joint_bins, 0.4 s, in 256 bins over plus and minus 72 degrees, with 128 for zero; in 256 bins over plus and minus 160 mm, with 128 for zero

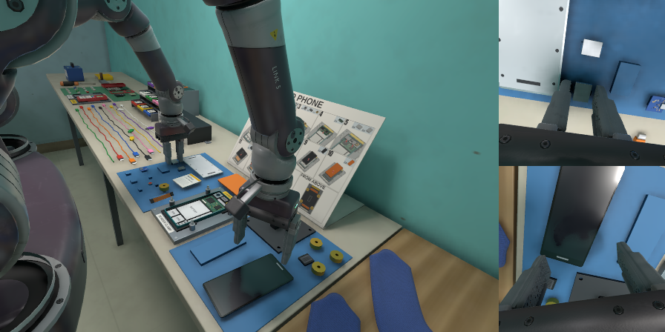R joints -2 24 24 106 1 25 -23, 414 -175 63, 0 0 -100, -41 91 0, 86. L joints 19 39 23 87 0 31 71, 466 325 20, 0 0 -100, -100 1 0, 30. Torso joints 672. Base. Camera 137 -439 421, 58 67 -46, 78 -62 8

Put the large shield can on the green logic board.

128 128 128 128 128 128 128 234 128 128 128 128 128 128 128 43 128 128 128 128
